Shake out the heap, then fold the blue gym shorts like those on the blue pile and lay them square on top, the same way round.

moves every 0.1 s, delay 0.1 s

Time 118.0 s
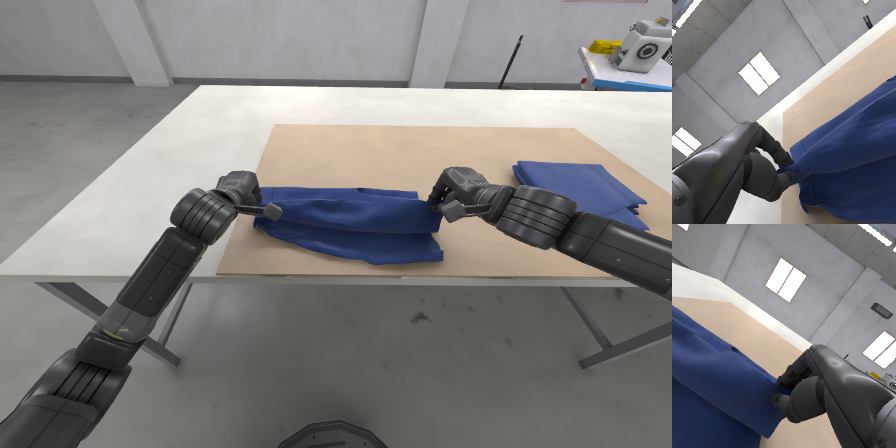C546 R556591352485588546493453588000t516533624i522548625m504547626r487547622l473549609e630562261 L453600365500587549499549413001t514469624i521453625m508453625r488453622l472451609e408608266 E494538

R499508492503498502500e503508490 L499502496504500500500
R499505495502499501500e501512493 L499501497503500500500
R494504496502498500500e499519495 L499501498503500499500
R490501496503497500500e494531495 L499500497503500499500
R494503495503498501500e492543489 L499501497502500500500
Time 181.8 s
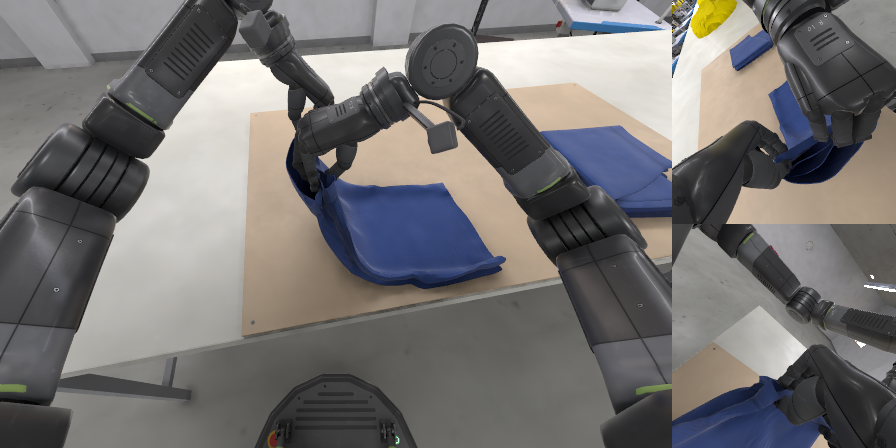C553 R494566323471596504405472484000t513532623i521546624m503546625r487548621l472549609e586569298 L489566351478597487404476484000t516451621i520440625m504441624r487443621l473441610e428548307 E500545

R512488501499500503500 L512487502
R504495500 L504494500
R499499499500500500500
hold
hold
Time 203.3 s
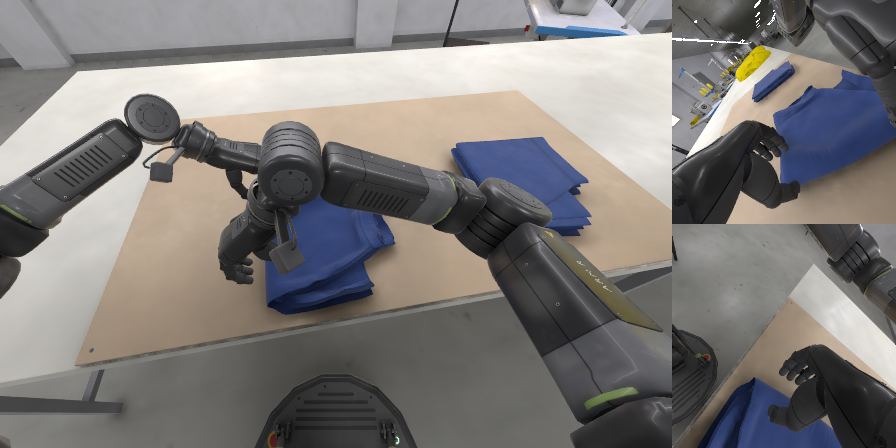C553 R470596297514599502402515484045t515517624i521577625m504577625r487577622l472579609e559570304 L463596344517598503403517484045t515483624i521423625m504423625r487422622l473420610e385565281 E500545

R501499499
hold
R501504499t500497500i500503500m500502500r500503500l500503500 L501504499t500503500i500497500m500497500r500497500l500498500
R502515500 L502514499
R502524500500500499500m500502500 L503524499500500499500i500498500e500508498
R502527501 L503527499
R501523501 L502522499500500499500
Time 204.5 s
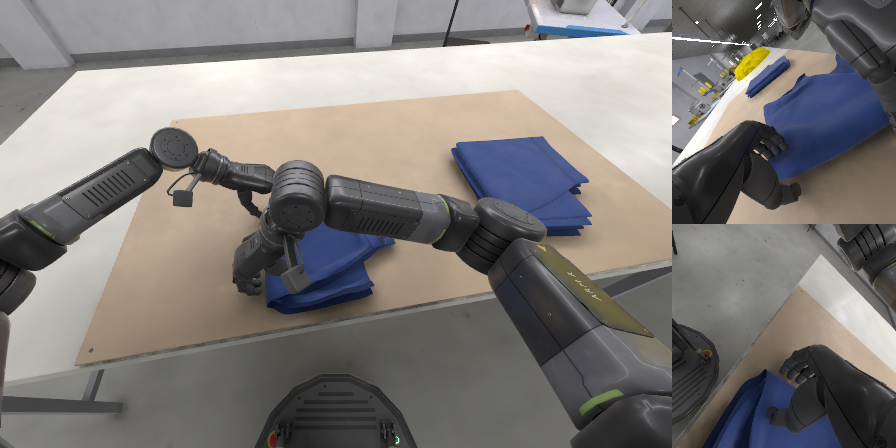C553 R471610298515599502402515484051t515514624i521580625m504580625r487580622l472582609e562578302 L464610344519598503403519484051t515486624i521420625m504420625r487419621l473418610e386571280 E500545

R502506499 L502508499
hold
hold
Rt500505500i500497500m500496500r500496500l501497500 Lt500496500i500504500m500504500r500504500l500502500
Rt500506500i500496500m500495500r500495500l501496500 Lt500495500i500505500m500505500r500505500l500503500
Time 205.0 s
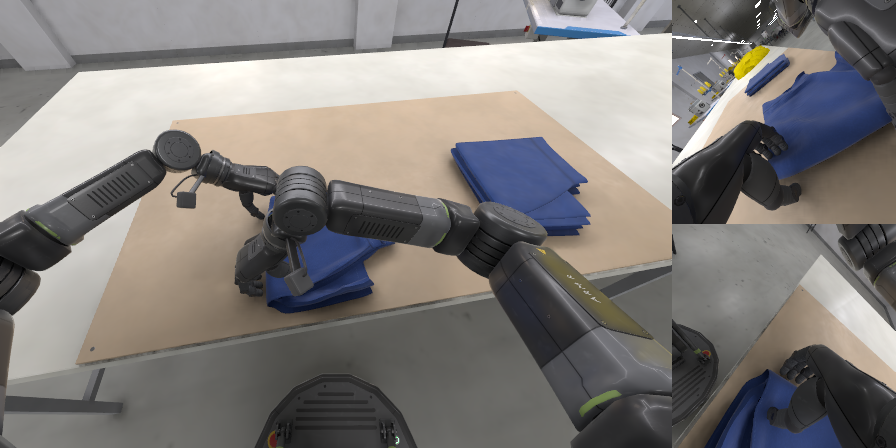C553 R470612299514599502402514484050t515514624i521579625m504579625r487580622l472582609e562579302 L464611345518598503403518484051t515486624i521420625m505420625r487420621l473418610e386571281 E500545

Rr500495500l500496500 Li500505500m500505500r500505500l500503500
Rt501505500i500496501m500495500r500494500l500496500 Li500505500m499505500r500505500l500503500
Rt501505500i500496501r500494500l500496500 Li500504500m499505500r500505500l500503500
Ri500495500m500496500r500494500l500496500 Lt499495501i500504500m500505500r500505500l500503500
Rt500505500m500495500r500494500l500496500 Lt499500501i500504500m500505500r500505500l500504500
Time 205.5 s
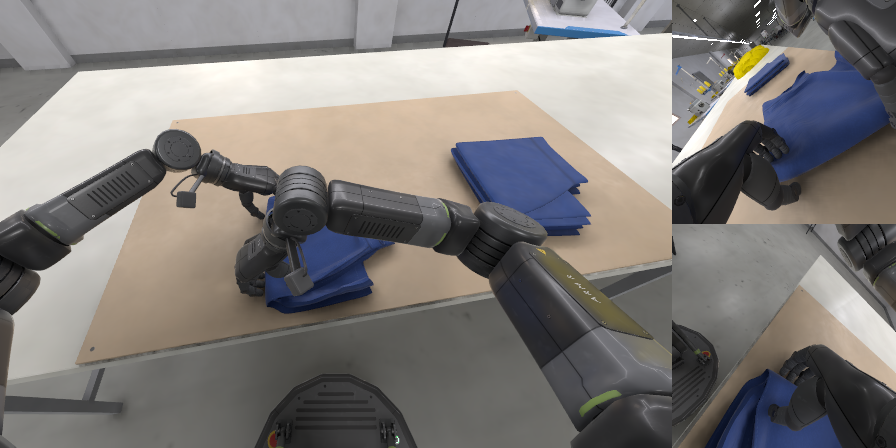C553 R470611298514599502402514484041t515518625i521578626m504572625r487571622l473575609e562579302 L464611345518598503403518484043t516486624i521428625m504427625r487427622l472423610e386571281 E500545

Rt500506500i500495500r500494500l500496500 Li500505500m500505500r500505500
Ri501495500m500496500r500494500l500495500 Li500505500m500506500r500505500l500504500
Rt501507499m500495500r500494500l500495500 Li500505500m500506500r500505500l500504500
R502504501t501508499i500495500r500494500l500495500 Li500505500m500506500r500505500l500504500
Ri500495500m500495500r500494499l500495500 Li500505500m500506499r500506500l500505500
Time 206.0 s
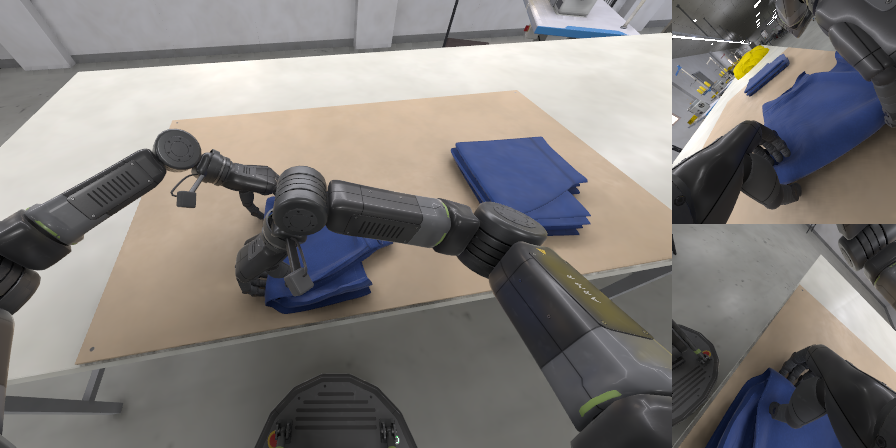C553 R471612298514599502402514484032t515522625i521573625m504565625r487562622l472568609e562579302 L465611345518598503403518484038t515487625i521434625m504434626r487434622l472429610e386571281 E500545

Rt500502500m500495500r501493499l500494500 Li500505500m500507499r500506500l500505500
Ri500495500m500495500r501494500l500494500 Li500506500r500506500l500506500
Ri500495500m500495500r500495500l500494500 Li500506500m500506500r500506500l500506500
Ri500495500m500495500r500494500l500494500 Li500506500m500505500r500506499l500506500
Ri500495500m500495500r500493499l500494500 Li500507500m500506500r500507499l500506500
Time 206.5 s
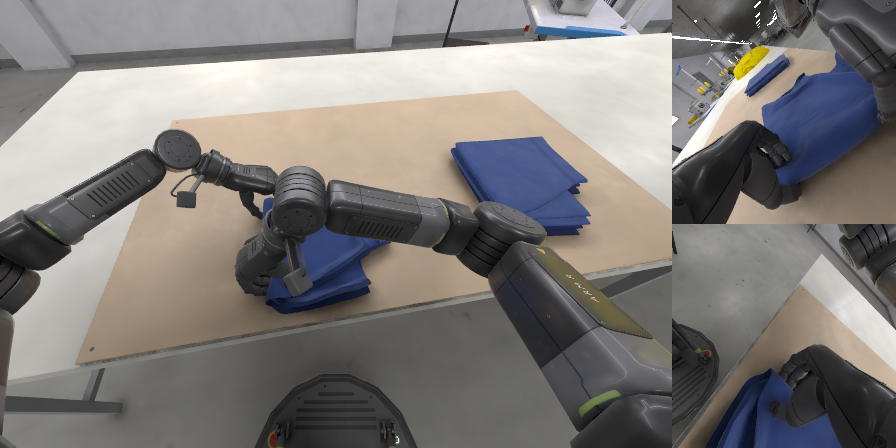C553 R470612298515599502402515484025t515522625i521566625m504558626r487555622l472559610e562579302 L465611345518598503403518484031t515487625i521442626m504441626r487442622l472438610e386571281 E500545

Ri500495500m500494500r500493499l500494500 Li500507499m500506499r500506499l500506500
Ri500495500m500494499l501494500 Li500508498m500507499r500505500l501506500
Ri500495500m500493499l501495500 Lt500491499m500502499r500506500l501507499
Ri500494500m500493499 Lt501478497i499509497m501504498l500506499
Ri500494499m500498499 Lt502466492i498514494m501507496
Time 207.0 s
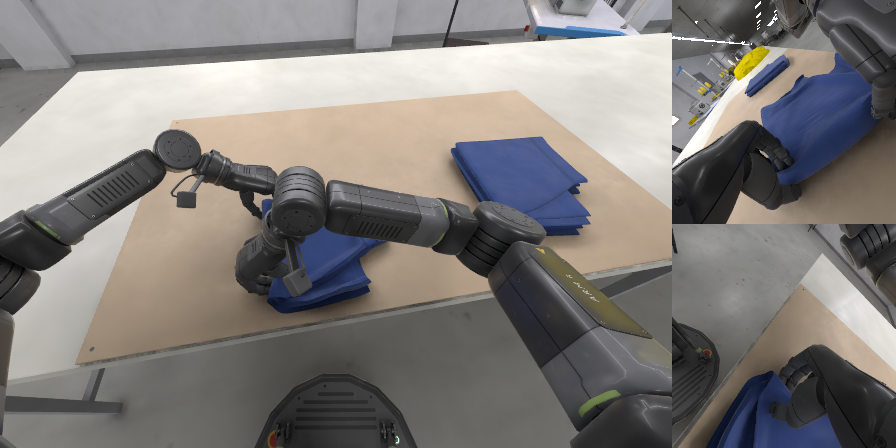C553 R471612298515599503403515484021t514520625i521559626m504552626r487549622l472550610e562579302 L465611344518598503403519484022t515485624i521449625m504446625r487451622l472448609e386571281 E500545

Ri500493499 Lt503464489i498519492m501510496l500502500
Ri500494499 Li499518492m500509497
Ri500494499 L499507500t502471489i500519491m500509497r502506497
Ri499493499 Lt502469488m501510496
Lt502468488m501510497
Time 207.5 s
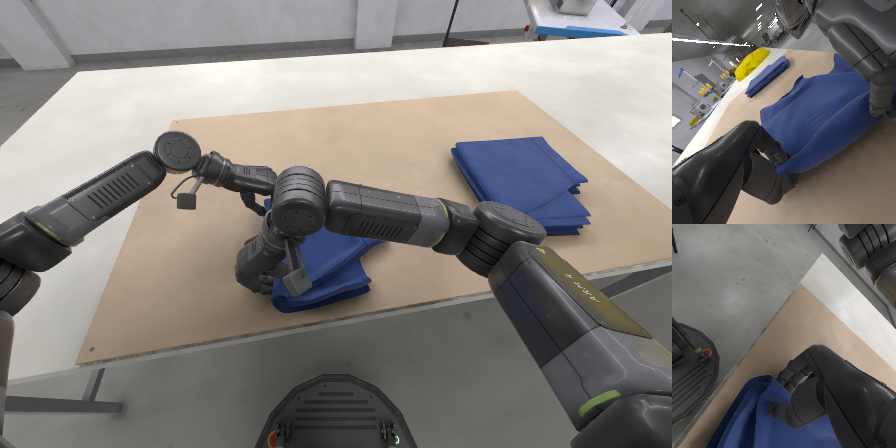C553 R471612298515599503403515484019t514519625i522554626m503552626r487549622l473549610e561579302 L465611344520598504403520485005t517473623i521453624m504451624r487452622l472451609e386572281 E500545

Ri499493498 Lm501510497r501504498
Rt502520496i499493497m501496498 Lt502467487m501510496
Rt503532492i499487495m501493497
Rt505541486i499483492m501491496 Lt502467487
Rt505538486
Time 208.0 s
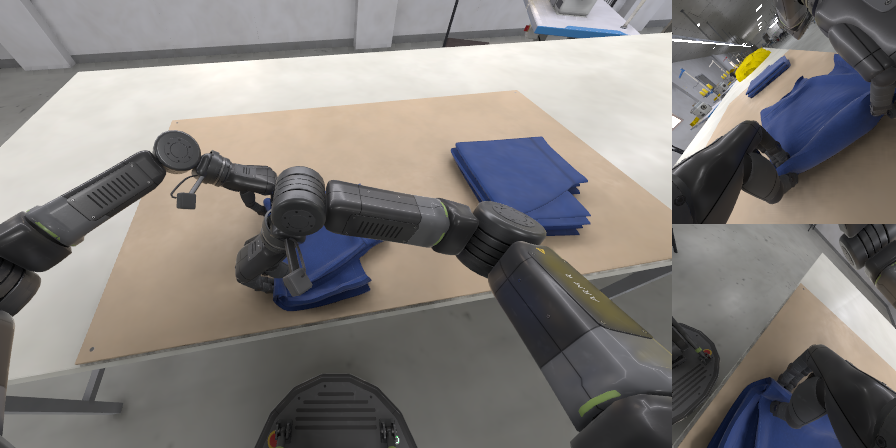C553 R471612299515599503403516484008t514527624i521550625m504551625r487549622l473549610e561579302 L465611345520598504403520485004t517472624i521453625m505453625r488454621l472451609e386572281 E500545

Rt505536486i499482492m501490496r502494497
Ri500481491m501490495
Rt505536486i500480491m500489495
Rt505536485r501495498
Rm500488495
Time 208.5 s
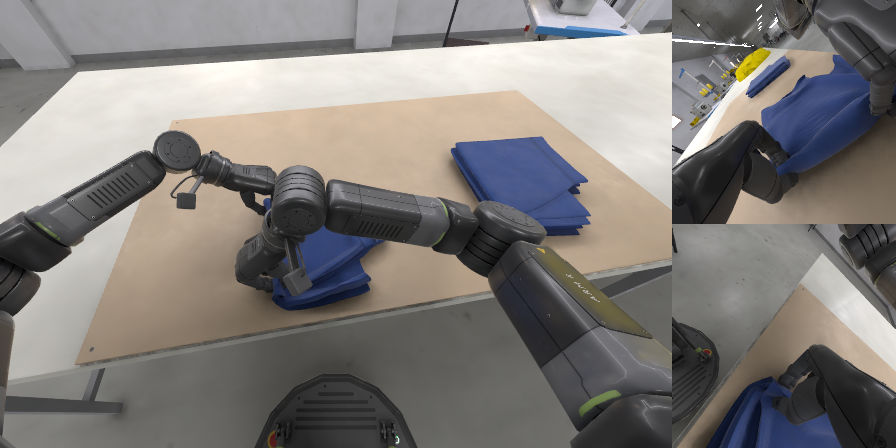C553 R471612299515599503403516484006t514529625i521550626m503550626r488549622l473549610e561579302 L465611345520598504403520485004t517472624i521453625m505453625r488454621l472451609e386572281 E500545

R502503500t505537484i497480490 L500507499
R503497500 L501502499
R505490500i497480490 L502495499
R506486500t505538484m503489494 L503489499
R506483500 L505484500
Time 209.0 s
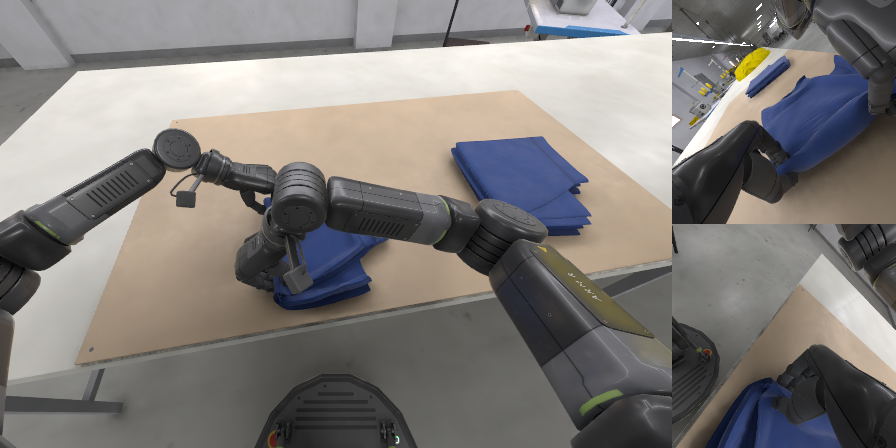C553 R472609298515599503403516484004t514529625i522548625m502548626r488547622l473549610e562577302 L465609344519598503403519484003t517471624i521452625m505453625r488454621l472451609e386571281 E500545

R508478500 L508478500
R511475500500500499500 L511474500500500499500
R513474500 L514473501e505488509
R513473501500500499500r501496498 L514474501
R514473501 L514473501
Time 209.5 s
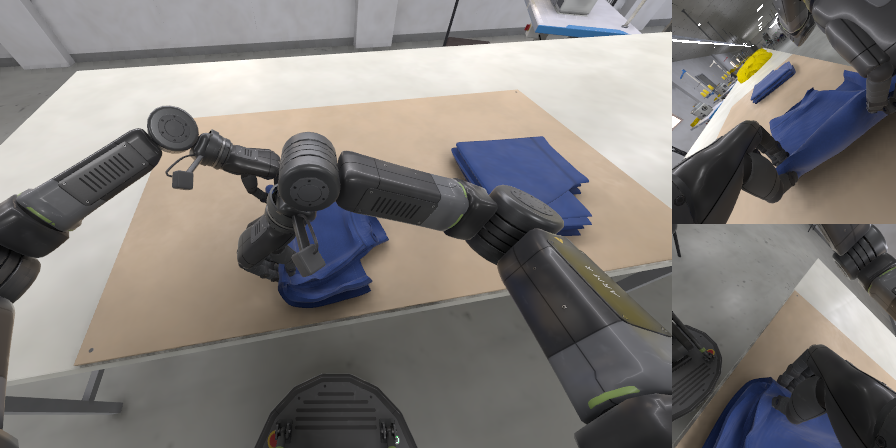C553 R476597299516599502403516484004t514530625i521549625m502548626r488547622l473549610e565570304 L470598345520598503403520484003t517471624i521452625m505454625r488455621l472451609e388565285 E500545

R513474501500501499500e507482503 L513474501501500499500
R509483500 L509483501
R504493500500500499500 L504493500
hold
L500499499
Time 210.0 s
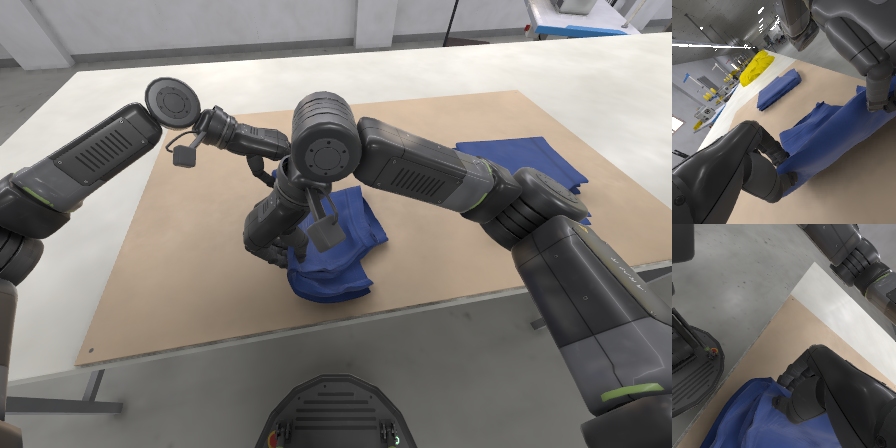C553 R481589300518598502403518484004t514530625i521549625m502548626r488547622l473549610e567566305 L474589345521598503403521485003t517471624i521452625m505454625r488455621l472451609e390563287 E500545

hold
hold
hold
hold
hold
R508490500 L508490501
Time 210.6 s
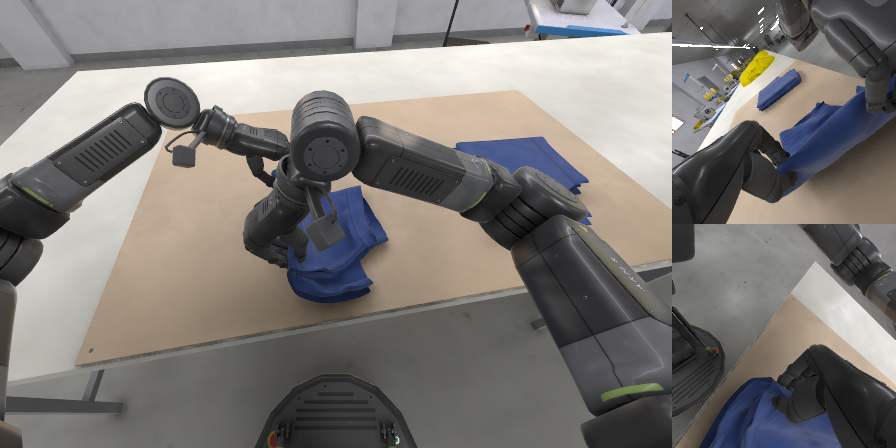C553 R481589300518598502403518484004t514530625i521549625m502548626r488547622l473549610e567566305 L474589345521598503403521485003t517471624i521452625m505454625r488455621l472451609e390563287 E500545

R515481501 L516481502
R519477502 L520476502500500499500
R519478502 L519477502
R518477502 L518478502
R518477502501500499500 L518477502501500499500
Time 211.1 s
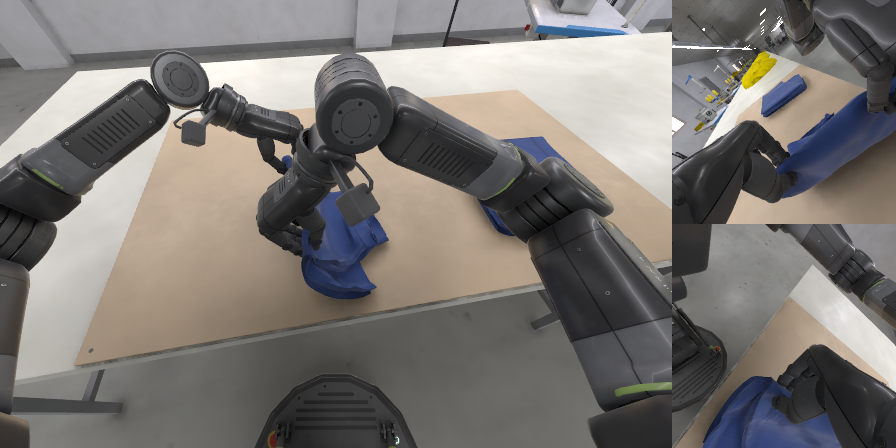C553 R489579301517598502403518484004t514530625i521549625m502548626r488547622l473549610e573561304 L483579347522598503404522484003t517471624i521452625m505454625r488455621l472451609e396559292 E500545

R518477502 L518477502
R519477502500500499500 L518477502
R519477502 L519477502500500499500e514486510
R519478502 L519477502
R518478502500500499500 L518477502
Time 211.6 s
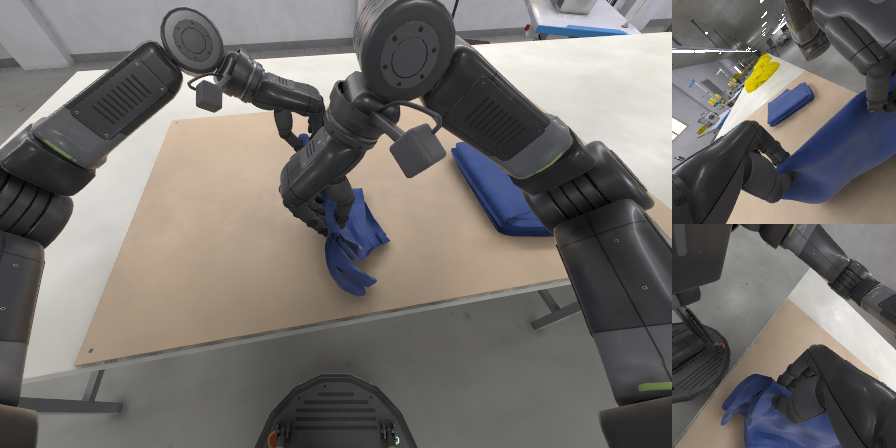C553 R499567302518598503403519484004t514530625i521549625m502548626r488547622l473549610e579554303 L492567348523597503404524484003t517471623i521452625m505454625r488455621l472451609e403553298 E500545

R518478502 L518478502
R517477502 L518477502501500499500
R517477502 L517477502
R516478502 L516478501
R516478501500500499500e513480495 L516477501
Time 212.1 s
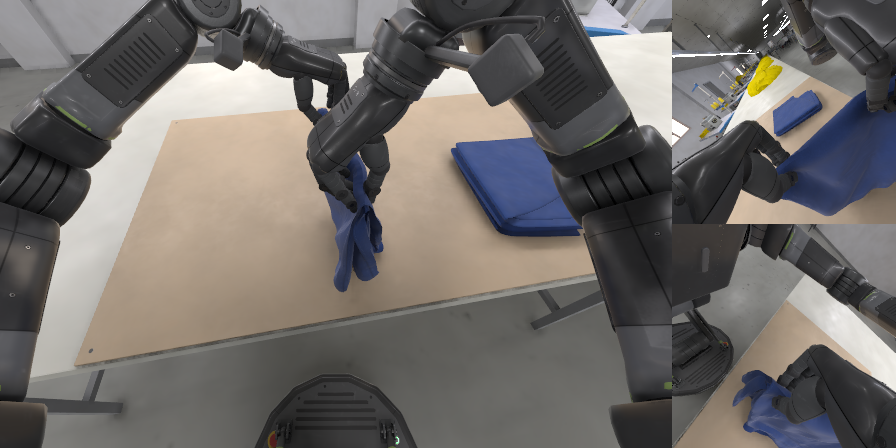C553 R507556304519598503403519484004t514530625i521549625m502548626r488547622l473549610e583548302 L501556350524597504404524485003t517471623i521452625m505454625r488455621l472451609e412546302 E500545

R516477501e516476493 L516477502500500499500
R516477501e513479493 L517477502
R516478502e511481493 L516477502
R516477502501500499500e512481492 L516478501
R516477502e510481492 L516478501
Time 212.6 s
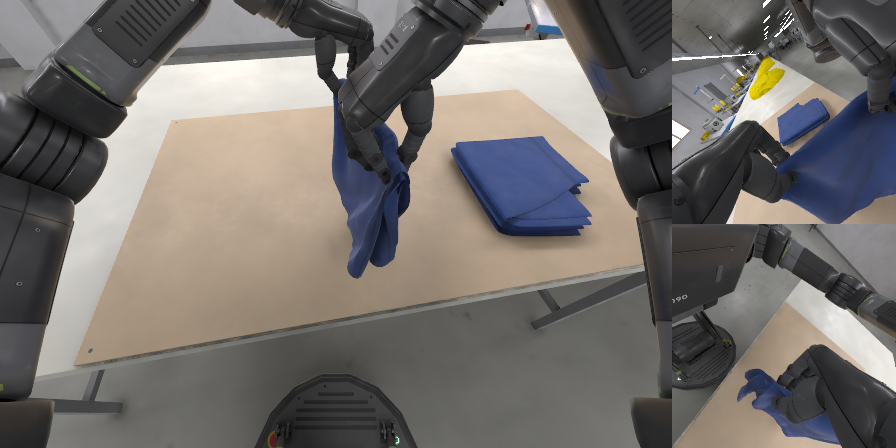C553 R516544305520598503403520484004t514530625i521549625m502548626r488547622l473549610e590537298 L510545351525597504404525485003t517471623i521452625m505454625r488455620l472451609e421539304 E500545

R516477501e511482491 L516477501
R516478501e510480490 L516477502501500499500
R515479502e509484491 L515478502
R509486501 L509485500
hold
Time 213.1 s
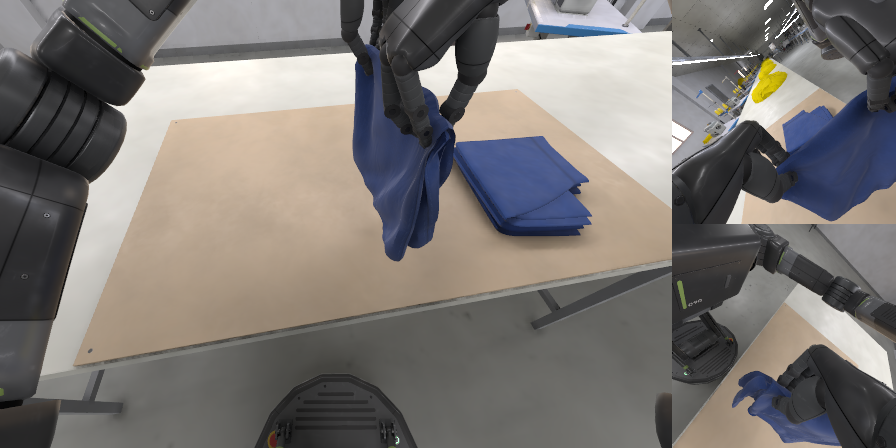C553 R524534307520598503403520484004t514530625i521549625m502548626r488547622l473549610e594528294 L518534352525597504405526485003t517471623i521452625m505454625r488455620l472451609e430531305 E500545

R499498499
hold
hold
hold
R499498498
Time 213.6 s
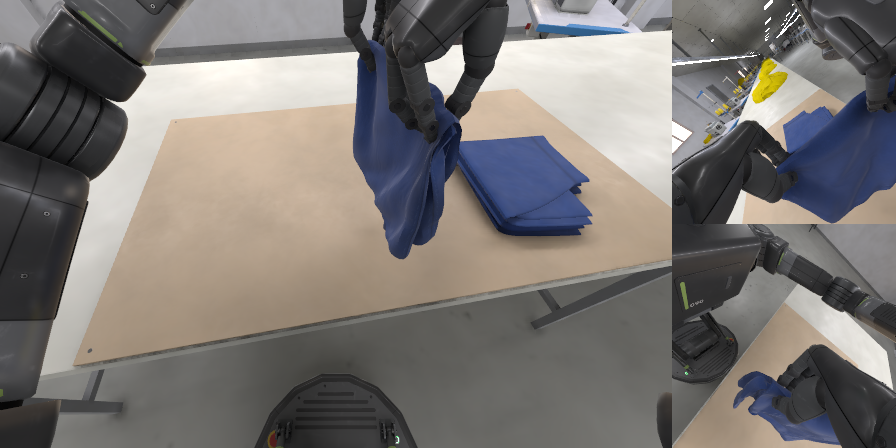C553 R524534306520598503403521484004t514530625i521549625m502548626r488547622l473549610e595528293 L518534352526597504405526485003t517471623i521452625m505454625r488455620l472451609e430531305 E500545

hold
hold
hold
hold
hold
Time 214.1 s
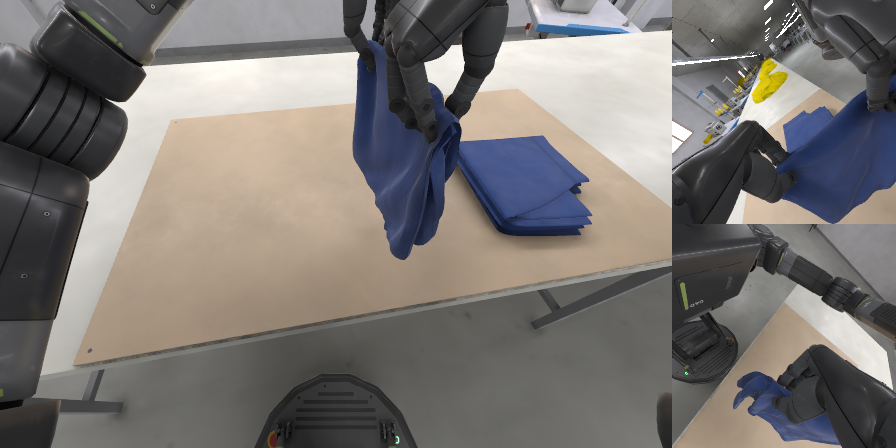C553 R524534306520598503403521484004t514530625i521549625m502548626r488547622l473549610e594528293 L518534352526597504405526485003t517471623i521452625m505454625r488455620l472451609e430531305 E500545

hold
hold
hold
hold
hold
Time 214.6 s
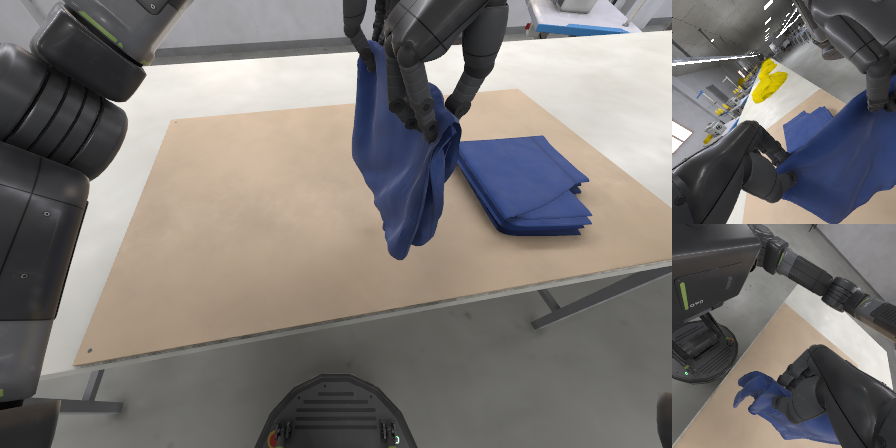C553 R524534306520598503403521484004t514530625i521549625m502548626r488547622l473549610e594528293 L518534352526597504405526485003t517471623i521452625m505454625r488455620l472451609e430531305 E500545

hold
hold
hold
hold
hold
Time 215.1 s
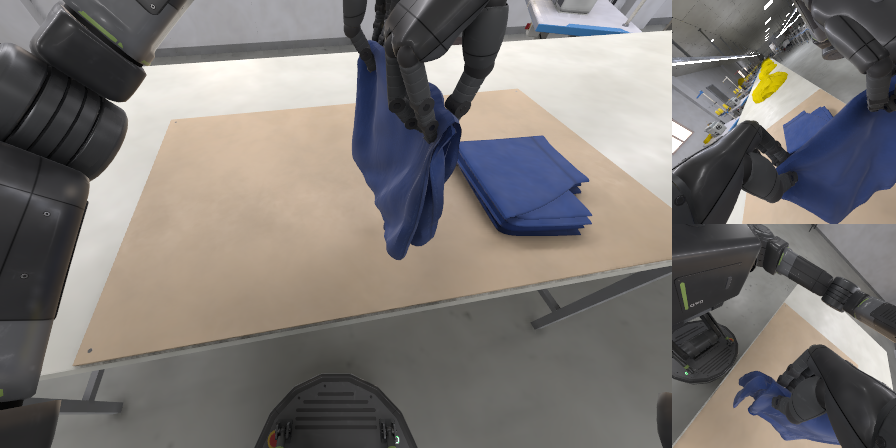C553 R524534306520598503403521484004t514530625i521549625m502548626r488547622l473549610e594528293 L518534352526597504405526485003t517471623i521452625m505454625r488455620l472451609e430531305 E500545

hold
hold
hold
hold
hold
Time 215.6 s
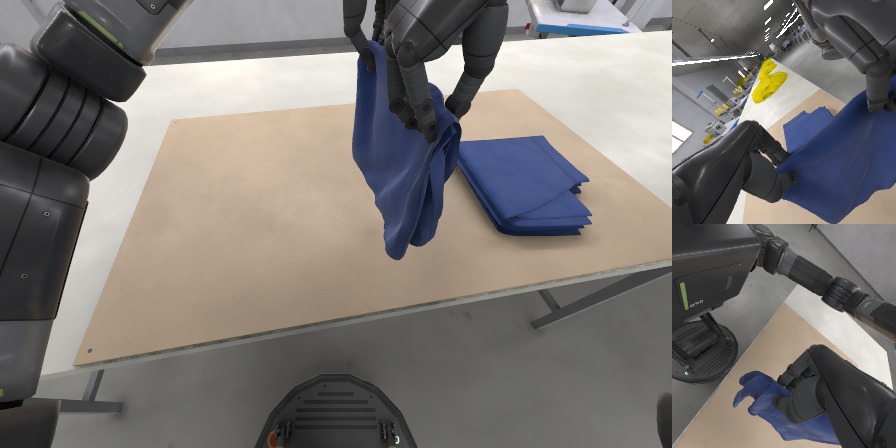C553 R524534306520598503403521484004t514530625i521549625m502548626r488547622l473549610e594528293 L518534352526597504405526485003t517471623i521452625m505454625r488455620l472451609e430531305 E500545

hold
hold
hold
hold
L499498498
